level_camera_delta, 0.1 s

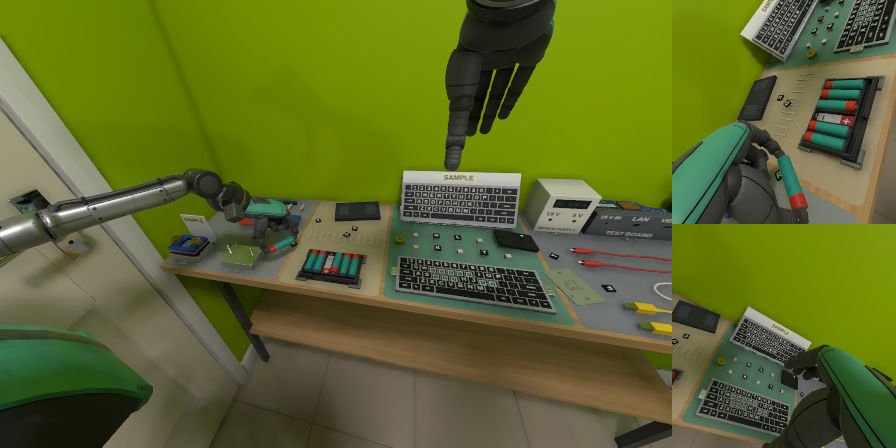R 140 110 296, 0 100 0, 45 0 89, 96, tips 15 -12 123, 21 106 124, 4 106 125, -13 107 122, -28 104 102. L -170 381 447, 0 100 0, -80 0 -60, 40, tips 15 -9 124, 15 -84 125, 6 -43 67, -10 -40 59, -21 -40 54. Base. Camera 449, -5 60 80, 100 9 0

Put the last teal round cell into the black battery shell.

R500500500t500500500i500500500 L526485494500482500485t501484499i501515499m500500498r500500499l500499499 B500500500
